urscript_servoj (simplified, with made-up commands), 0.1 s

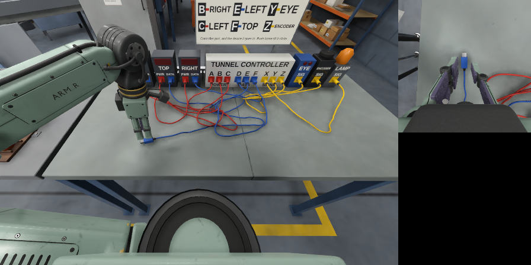R joints -95 111 68 126 -115 -100 -141, 530 181 64, -3 13 -99, 96 27 0, 28. Torso joints 565. Base. Head 0 52. Camera 231 0 428, 62 0 -78, 0 -100 0
servoj([-1.6573, 1.9368, 1.1924, 2.1932, -1.9987, -1.7469, -2.4566])
rq_move(196)
set_torso([0.565])
set_base([0.000, 0.000, 0.0000])
set_head([-0.0001, 0.9019])

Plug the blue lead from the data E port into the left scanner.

servoj([-1.6323, 1.9204, 1.2425, 2.2279, -1.9646, -1.7129, -2.4999])
set_base([0.000, 0.000, -0.0003])
